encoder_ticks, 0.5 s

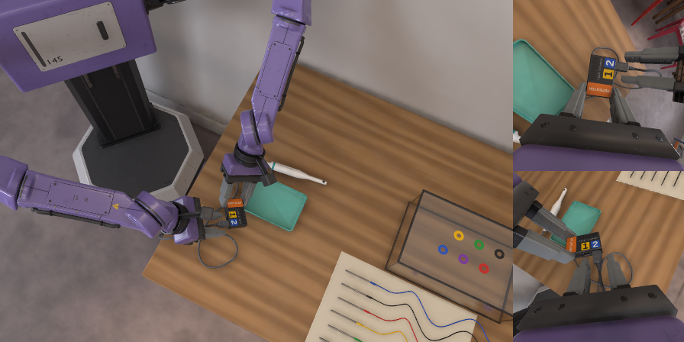R joints 94 5 70 67 109 44 -41, 575 148 859, 13 61 -78, 98 -21 -1, 32. L joints 133 49 22 114 111 20 23, 529 210 849, 39 -42 -82, -19 -91 37, 44. Torso joints 691. Camera 846 85 1866, -33 19 -93, 39 92 5
3113,2102,2839,2808,3292,2545,1582,32,3566,2604,2297,3345,3307,2271,2311,44,691

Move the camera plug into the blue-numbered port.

3175,2189,2835,2935,3281,2544,1627,36,3573,2573,2282,3340,3302,2254,2359,34,691
